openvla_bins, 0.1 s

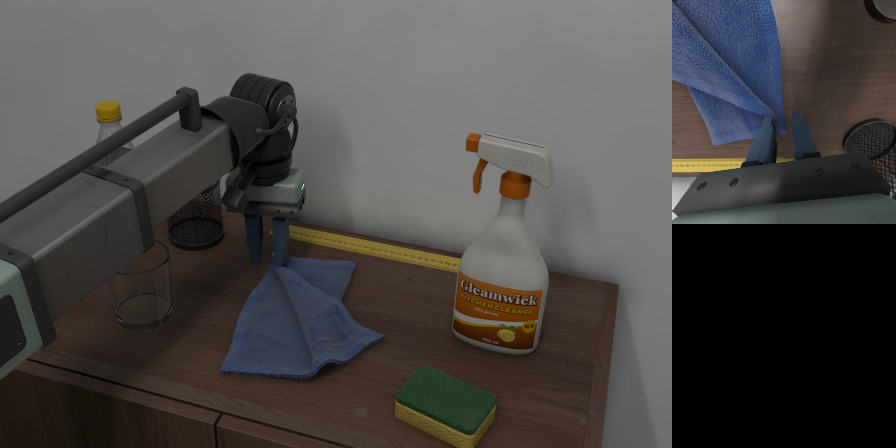R -92 39 1129, -1 85 53, -99 -9 14, 24. Camera 662, 1 -85 -53

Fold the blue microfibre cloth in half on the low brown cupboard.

135 122 116 128 119 122 86
